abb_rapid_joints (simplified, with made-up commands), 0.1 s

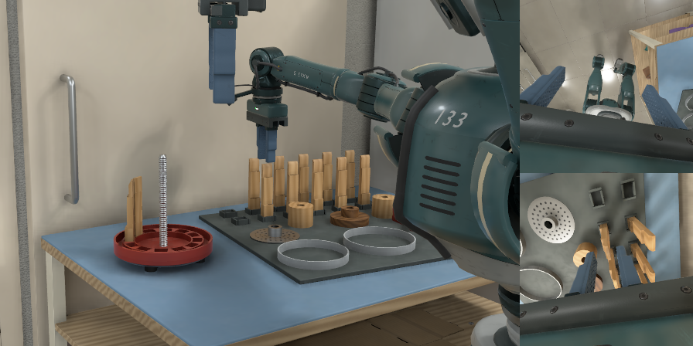R joints 114 93 -100 51 -101 100 -65, 251 -760 159, -1 -1 -100, 37 -93 1, 29. L joints 151 25 -120 87 -38 97 -130, 397 125 415, 0 0 -100, 0 -100 0, 110. Torso joints 396. Base. Camera 439 963 508, -10 -97 -22, -100 10 2
T_ROB_R: MoveAbsJ [114.0,93.4,-99.8,50.8,-101.3,100.0,-65.1], v10, fine, tool0;
T_ROB_R: g_MoveTo 29.0;
T_ROB_L: MoveAbsJ [150.9,25.0,-119.5,86.6,-37.6,97.4,-129.8], v10, fine, tool0;
T_ROB_L: g_MoveTo 110.0;
Set_torso [396.3];
Set_base [0.0,0.0,0.0];

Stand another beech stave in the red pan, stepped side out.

T_ROB_R: MoveAbsJ [111.6,94.2,-102.2,50.8,-97.8,96.3,-65.3], v150, fine, tool0;
Set_base [-0.1,0.1,0.0];
